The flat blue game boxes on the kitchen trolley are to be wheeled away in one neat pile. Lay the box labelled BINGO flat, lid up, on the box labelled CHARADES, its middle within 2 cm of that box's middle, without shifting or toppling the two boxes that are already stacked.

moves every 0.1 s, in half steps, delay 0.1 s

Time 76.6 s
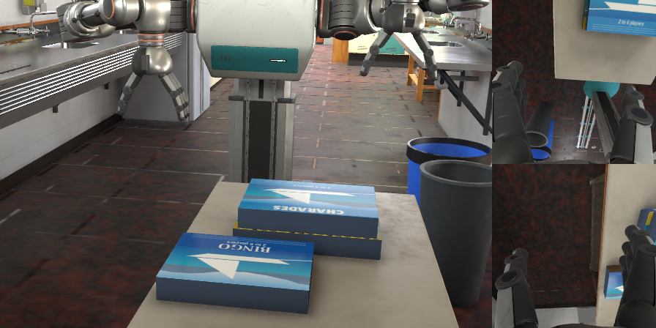C517 R449575610500600500599500485126t500425645i523574647m500574647r477574647e394530671 L588548604500600500401500515126t500576645i523426647m500426647r477426647e642503665

hold
B505500501
B517500502
B533500504
B545500506
B552500508
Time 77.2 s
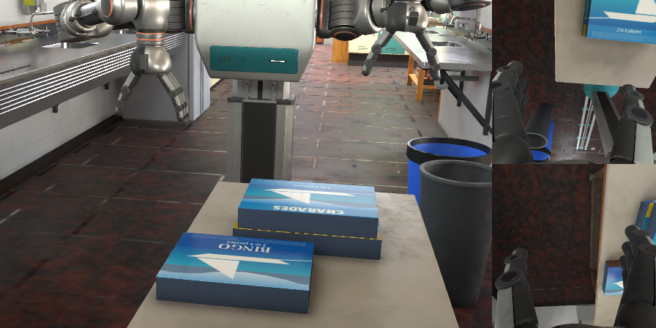C517 R449574601500600499599500486126t500425645i523574647m500574647r477574647e394530663 L588547596500600499401500514126t500576645i523426647m500426647r477426647e642503659

B552499507
B545499506
B533500505
hold
hold
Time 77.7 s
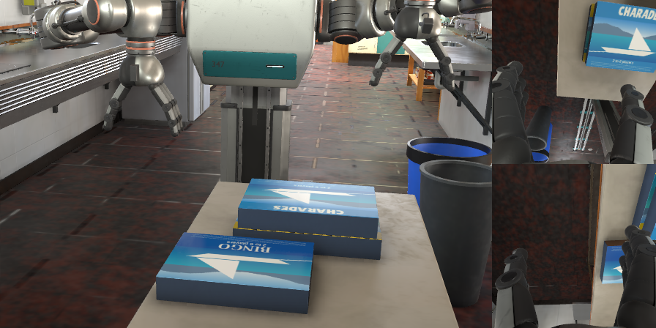C517 R449575574500600501599500488126t500425645i523574647m500574647r477574647e392530635 L588548572500600501401500512126t500576645i523426647m500426647r477426647e640503637

hold
hold
hold
hold
hold
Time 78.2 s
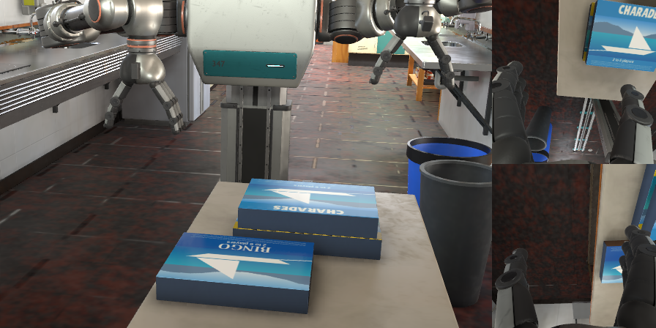C517 R449575576500600500599500488126t500425645i523574647m500574647r477574647e392530635 L588548574500600500401500512126t500576645i523426647m500426647r477426647e640503637

hold
hold
hold
R500502496500498500500 L498504496t500499500i500501500m500501500r500501500
R501508490498484498500t500506500i500494500m500494500r500494500 L493512488498502504500t500494500i500506500m500506500r500506500
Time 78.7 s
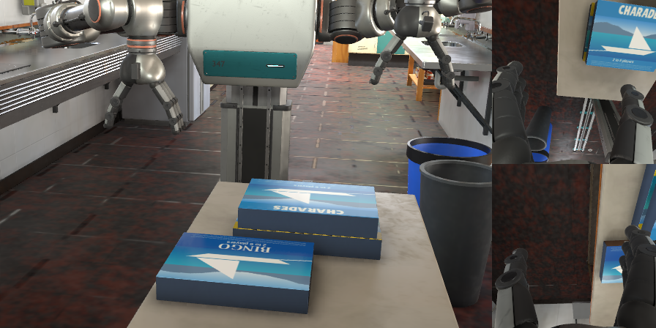C517 R449575576500600500599500488126t500425645i523574647m500574647r477574647e392530635 L588548574500600500401500512126t500576645i523426647m500426647r477426647e640503637

R503514484494468494500t500511500i500489500m500489500r500489500 L487522481496502508500t500488500i500512500m500512500r500512500
R505520476490450493500t500511500i500489500m500489500r500489500 L480534469493502510500t500488500i500512500m500512500r500512500
R504526468486436493500t500510499i500489499m500489499r500489499 L474544459491504513500t500490500i500511500m500511500r500511500
R504530464482430493500t500507499i500489499m500489499r500489499 L469550454491506515500t500493500i500511500m500511500r500511500
R504532462480430495500t500506500i500489500m500489500r500489500 L469552454491506517500t500494500i500511500m500511500r500511500
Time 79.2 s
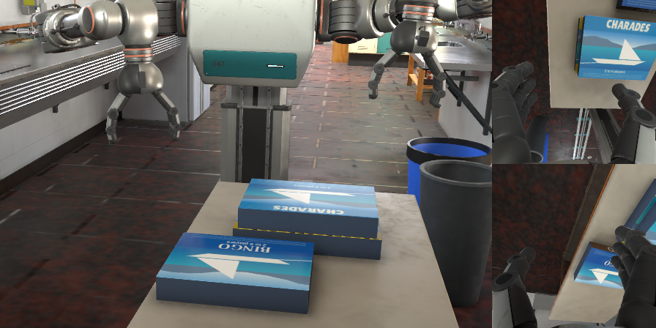C517 R450580569507599493595496531104t500437645i523559647m500559647r477559647e392533635 L582556566491599495402492515104t500562645i523441647m500441647r477441647e639507634

R506530464478430497500t500506500i500488500m500488500r500488500 L469550454489504517500t500494500i500511500m500511500r500511500
R506530466476428497500t500507500i500488500m500488500r500488500 L469550456489504517500t500493500i500511500m500511500r500511500
R506530464474428499500t500508500i500495500m500495500r500495500 L469552454489504517500t500492499i500504500m500504500r500504500
R504530464472430502500t500509499i500495500m500495500r500495500 L469552454489504517500t500492499i500504500m500504500r500504500
R506530464470430504500t500510499 L469552454489504515500t500491500i500503500m500503500r500503500
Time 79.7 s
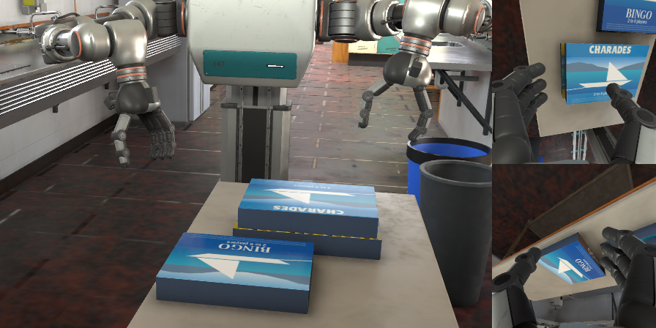C517 R452588559519596480554507584082t500446645i523545646m500545646r477545646e391539636 L574571553476596487405479521082t500554645i523454647m500454647r477454647e636516629

R504532464470432506500t500504500i500499500m500499500r500499500 L469552454487504515500t500499500i500501500m500501500r500501500
R506530464468432508500t500505500i500495500m500495500r500495500 L469552454487504517500t500494500i500505499m500505499r500505499e483530483
R506530464466434508500t500501500i500499500m500499500r500499500 L467550454489504517500t500499500i500502500m500502500r500502500e481532483
R506530464464434510500 L469550454489504515500t500495500
R506532464463434512500t500511500i500495500m500495500r500495500 L469552454487504515500i500502500m500502500r500502500
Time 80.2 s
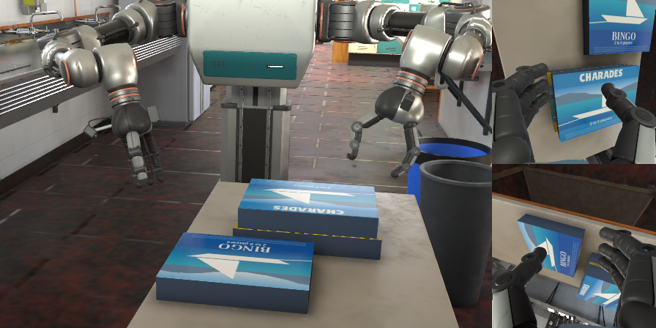C517 R454597548530590468493535593071t500453645i523541647m500541647r477541647e392546637 L565585540462590479409468528072t500548645i523458646m500458646r477458646e630525624

R506530464461436514500t500502500i500501500m500501500r500501500 L469552454487504515500t500487499i500507500m500507500r500507500
R506532464461438516500t500505500i500499500m500499500r500499500 L469552454487504517500t500498500i500499500m500499500r500499500
R506532464459440516500t500499500i500503500m500503500r500503500 L467552454487504517500i500498500m500498500r500498500
R506532464457442518500 L469554454487502515500
R506532464455442521500 L469552454487502515500
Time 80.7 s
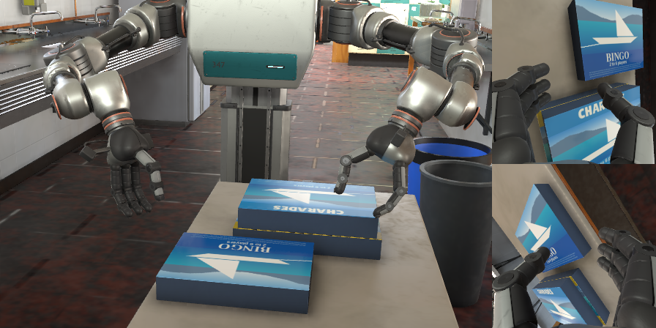C517 R456605538540581457439558554066t500457645i523541647m500541647r477541647e396555637 L556599527449581472416459535066t500543645i523459647m500459647r477459647e622539619

R506530464455444521500 L467550454487504515500
R508530465455448523500 L469550454487504515500
R506530468455452523500 L472548458487502513500
R505524474465462518500 L476540467491500511500
R503516482475474513500 L483528477492500506500
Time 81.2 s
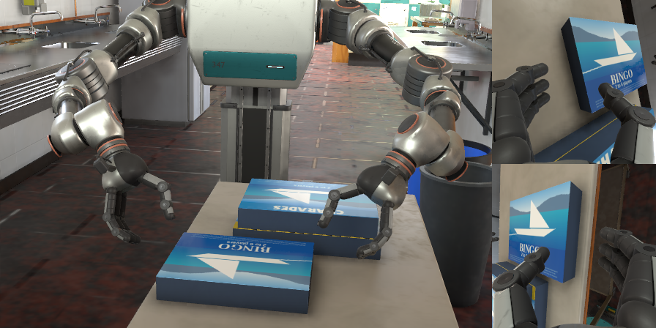C517 R458613528548571448415553493068t500457645i523542647m500542647r477542647e403564637 L548612515438570465423453543068t500544645i523458647m500458647r477458647e607555615

R502508492486486507500 L491512488
R500502498494496502500 L498504498498500502500
hold
R502500500
hold
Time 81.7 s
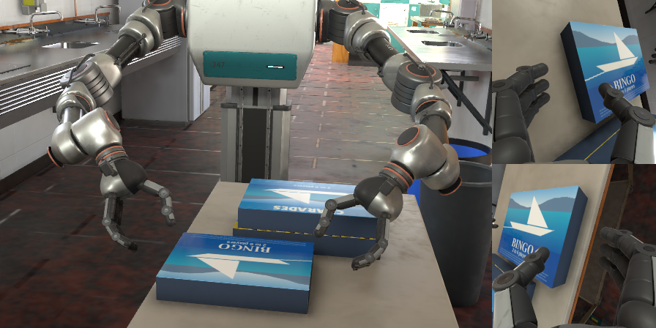C517 R458614526550568446414547480068t500457645i523542647m500542647r477542647e406567637 L546614513436568464424452544068t500544645i523458647m500458647r477458647e601559614

R500500500
R502504500 L498504500
R508512500 L492510500
R522520497 L476518501
R544524492 L454524505
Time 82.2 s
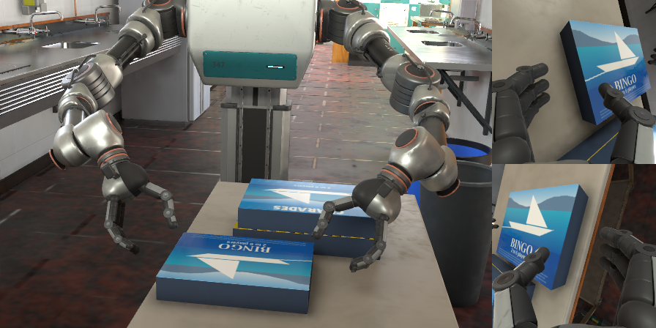C517 R460616526550568446414548481068t500457645i523542647m500542647r477542647e407568637 L545616513436568464424452544068t500544645i523458647m500458647r477458647e601560614

R557520489 L442522507
R559512489 L438514509
R550506491 L448506509
R538502496 L462502506
R528500496 L474500503
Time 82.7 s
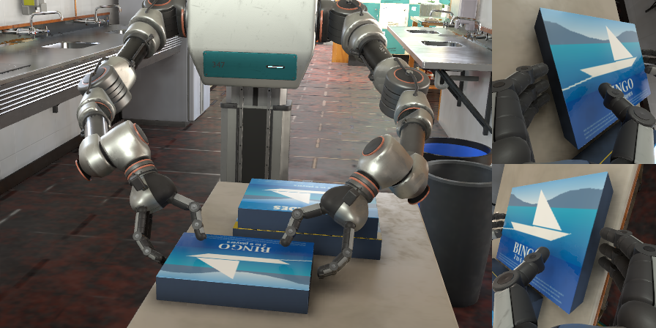C517 R474620524550568446414548481068t500457645i523542647m500542647r477542647e417569633 L530620515436568464424452544068t500544645i523458647m500458647r477458647e594562613

R520500497 L478500503
R516500497 L482500503
R514500499i500498500m500498500r500498500
Li500503500
Ri500495500m500495500r500495500 Li500505500m500505500r500505500
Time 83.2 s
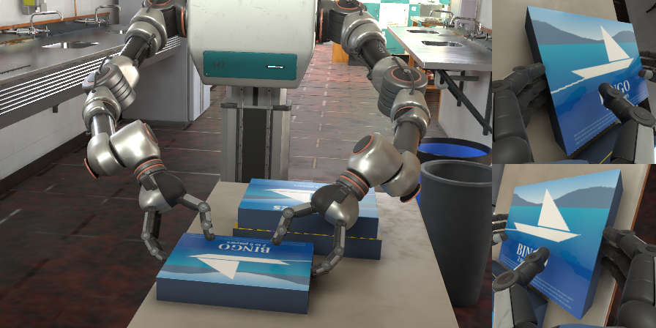C517 R477620523549568446414547481071t500457645i523546646m500546646r477546646e420568632 L527620515437568463423453544072t500544645i523454646m500454646r477454646e593562612

hold
Ri500494500m500494500r500494500 Li500506500m500506500r500506500
R508490500 L492492502i500507500m500507500r500507500
R508470500i500493501m500493501r500493501 L490472503
R510442501 L492442504i500508501m500508501r500508501
R515416509i500492501m500492501r500492501 L497416512
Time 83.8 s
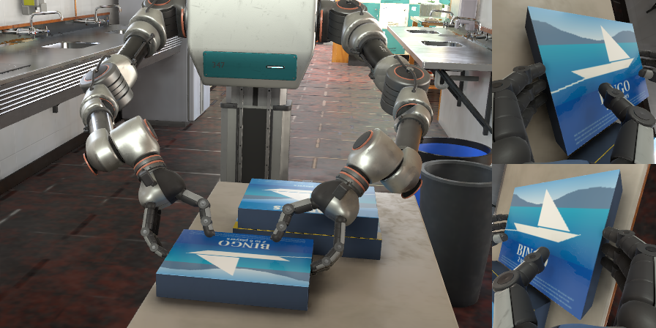C517 R477616523549569446414547482071t500457645i523546647m500546647r477546647e419567631 L527616515437568463423453543072t500544645i523455646m500455646r477455646e595560612

R523402521i500491500m500491500r500491500 L505406526i500509500m500509500r500509500
R534404538 L514406539m500509500r500509500e573436512
R547418555i500491499m500490499r500490499 L527420557r500509500
R558438571i500490499 L538438574i500509500m500509500r500509500
R565460581r500490499 L545460584r500509500
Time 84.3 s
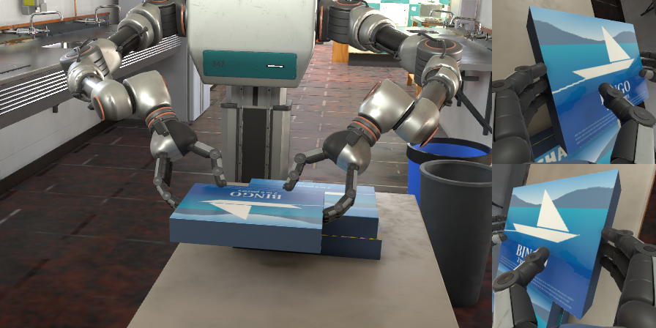C517 R483594532548569445413546482069t500457645i523544647m500544647r477544647e407555631 L534594525438568462423453543070t500544645i523456647m500456647r477456647e613545615

R569478586m500491500 L547480590
R571490590 L547490592m500509499r500510499
R573494590r500491500 L549496591i500509499
R571494590 L549498591m500510499
R571496590r500490500 L549500593
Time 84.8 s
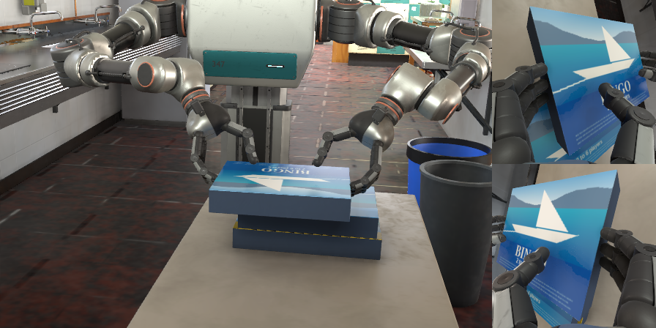C517 R498591555548569445413546482069t500457645i523543646m500543647r477543646e401551633 L550590548438568462423453543069t500544645i523457647m500457647r477457647e637539631

R569500588i500491500m500491500 L547500590
R565504583 L543504582e550486567
R554508567 L532510566e537492556
R541514546m500490499 L519516547i500508500
R528514527 L506516528
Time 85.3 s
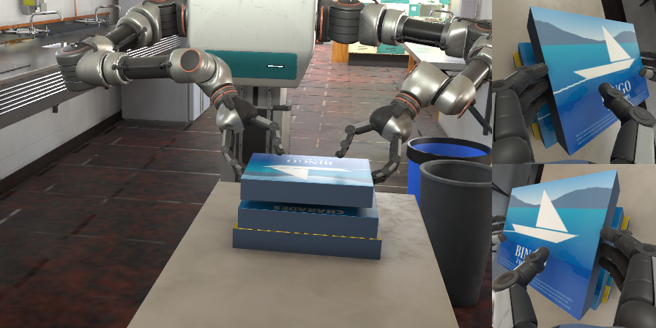C517 R512592576548569446413546482068t500456645i523543647m500543647r477543647e404553632 L563592568437568462423453543068t500544645i523458646m500458646r477458646e653536650

L495508512m500508500
Rr500490499
hold
hold
R510504503 L488506503
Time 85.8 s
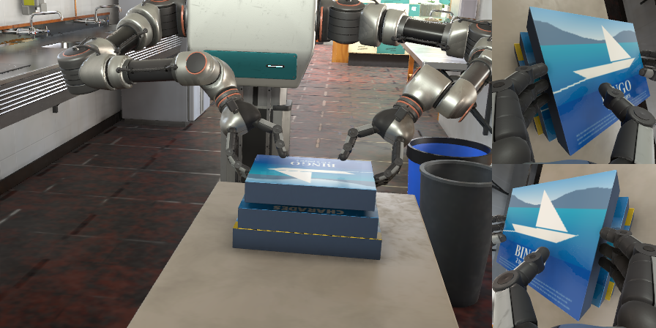C517 R513594578548569446413546482068t500456645i523542647m500542646r477542646e405555632 L565594571437569463423453543069t500544645i523457646m500458647r477458646e655536653

R510512503 L486514503
R508516502 L486516503500504502500
R510514501500498496500r500491500 L488514503
R510506503m500492500 L488508503
R510500503
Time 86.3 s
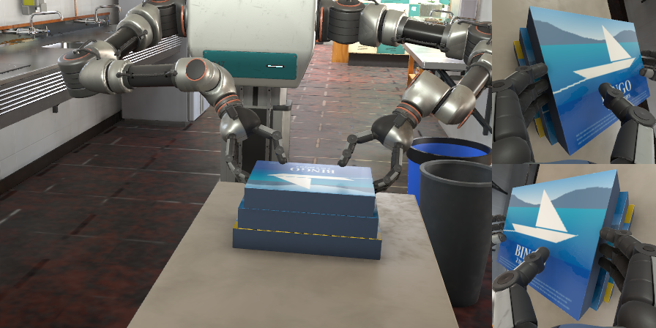C517 R513598578548569446413547482067t500456645i523542647m500542646r477542646e405557633 L565598570437569463423453544069t500544645i523457646m500457647r477458646e654538653

Ri500493500
L488502503
R508500500t500497500i500495500m500495500r500494500 L490502503t500503499i500505500m500506500r500505500
R492498502t500492500i500502500m500501501r500501501 L506500500t500509500i500499501m500499501r500499501
R474494507t500486500i500510501m500509501r500509501 L524496497t500514499i500491501m500491501r500490501
R459476514t500484500i500519500m500518501r500518501 L542478500t500516500i500482501m500485500r500482501
